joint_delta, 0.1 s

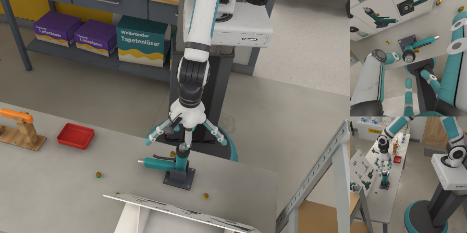R joints 12 30 109 0 41 165, 555 -100 1037, 0 0 -100, -100 -6 0, 62, tips 0 -39 147, 113 -37 129, 23 32 147, -23 32 147, -113 -37 129. Torso joints 820. Base. Camera 1163 -165 1779, -68 3 -73, -1 100 6

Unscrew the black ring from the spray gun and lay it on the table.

R500510500499491506501i500500500m501501500r499501500l500500500
